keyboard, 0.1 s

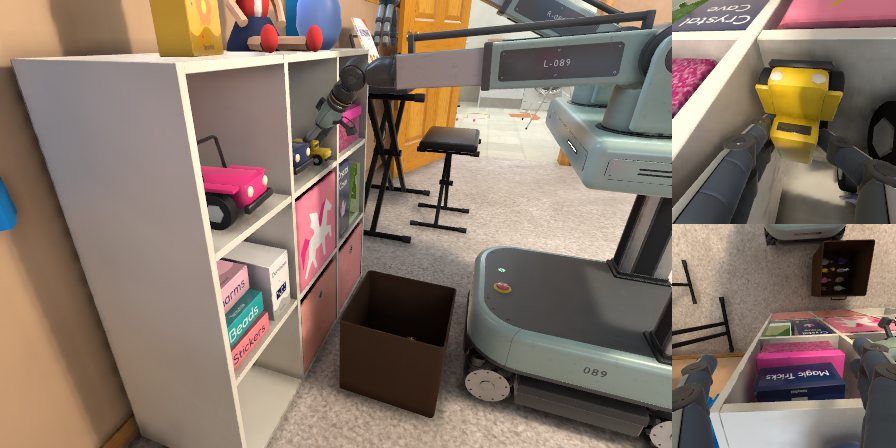R 149 1 1206, 0 100 0, -35 0 -94, 126, tips 0 -75 146, 12 74 147, -12 74 147. L -68 258 1046, -47 77 44, -49 20 -85, 35, tips 0 39 146, 12 -14 156, -12 -13 156. Camera 897, 0 44 90, 100 0 0

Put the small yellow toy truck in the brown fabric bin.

L> d8 r6 s6 x15
